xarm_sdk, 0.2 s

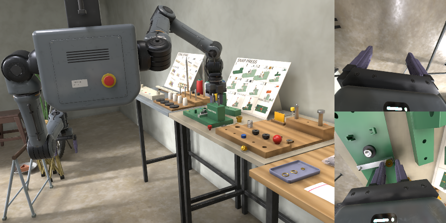R 319 -572 863, -1 -1 -100, 18 -98 0, 29. L 469 220 673, 0 0 -100, 0 100 0, 94. Base. Camera -1126 -71 1268, 95 -16 -26, -19 -98 -7
right.set_servo_cartesian([318.8, -571.8, 863.1, 179.8, 0.4, 10.3])
right.set_gripper_position(260)
left.set_servo_cartesian([468.9, 219.9, 672.5, 180.0, 0.0, 180.0])
left.set_gripper_position(850)
base.move(0.0, 0.0, 0.0)

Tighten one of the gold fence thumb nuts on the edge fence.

right.set_servo_cartesian([318.3, -572.2, 861.3, 180.3, 0.3, 35.6])
left.set_servo_cartesian([468.7, 220.4, 672.5, 180.0, 0.0, 180.0])
base.move(-0.1, 0.0, 0.0)
